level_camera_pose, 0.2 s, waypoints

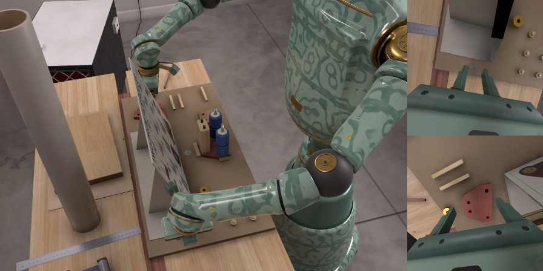R -196 896 1098, 1 100 0, 6 0 -100, 92. L -72 902 575, -8 93 35, 97 0 24, 32. Base. Camera 959, -2 70 72, 100 3 0
R451724524501600500506500400092 L482725394492593535597500524032 B500500500

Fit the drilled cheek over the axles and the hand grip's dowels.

R448726524501600500496500400092
